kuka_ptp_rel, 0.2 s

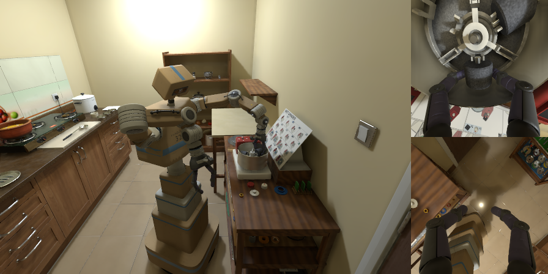R joints 144 42 -126 123 -75 12 -81, 399 -340 281, 31 -14 -94, -43 -90 -1, 45, tips 0 -31 146, 0 30 146. L joints 107 18 -127 60 -69 27 96, 510 292 139, 1 1 -100, -80 60 0, 43, tips 0 28 144, 0 -31 146. Torso joints 477. Base. Camera 682 -916 822, -39 81 -43, 91 42 -4

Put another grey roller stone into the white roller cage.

L: PTP_REL {A1 -1.13, A2 -0.07, A3 0.06, A4 -0.38, A5 0.70, A6 -0.64, A7 0.09}
L: GRIP(28.5)
